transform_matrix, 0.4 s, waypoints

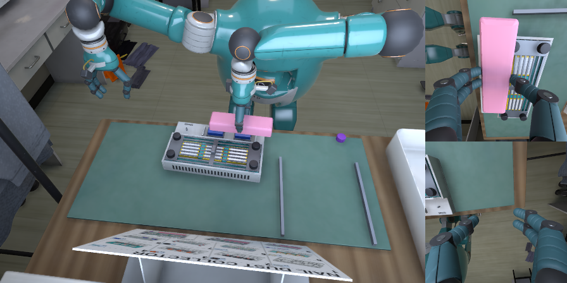R 339 -453 965, 0 1 -100, -9 -100 -1, 60, tips 0 -39 146, 12 38 146, -12 38 146. L 373 -84 919, 0 0 -100, 100 -8 0, 45, tips 0 31 145, 12 -31 147, -12 -31 147. Base. Camera 966 -76 1519, -64 -10 -76, -11 99 -3
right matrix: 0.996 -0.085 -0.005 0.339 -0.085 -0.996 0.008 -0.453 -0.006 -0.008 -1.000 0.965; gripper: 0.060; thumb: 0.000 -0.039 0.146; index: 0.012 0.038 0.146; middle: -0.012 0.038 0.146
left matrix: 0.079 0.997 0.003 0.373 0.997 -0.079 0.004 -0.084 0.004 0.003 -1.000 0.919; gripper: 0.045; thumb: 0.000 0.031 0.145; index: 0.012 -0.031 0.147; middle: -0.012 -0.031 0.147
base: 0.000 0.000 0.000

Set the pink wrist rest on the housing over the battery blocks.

right matrix: 0.996 -0.088 -0.003 0.339 -0.088 -0.996 0.005 -0.461 -0.004 -0.004 -1.000 0.952; index: 0.012 0.038 0.147
left matrix: 0.080 0.997 0.002 0.355 0.997 -0.080 -0.002 -0.117 -0.002 0.002 -1.000 0.891; gripper: 0.031; thumb: 0.000 0.000 0.133; index: 0.012 -0.004 0.139; middle: -0.012 -0.004 0.139
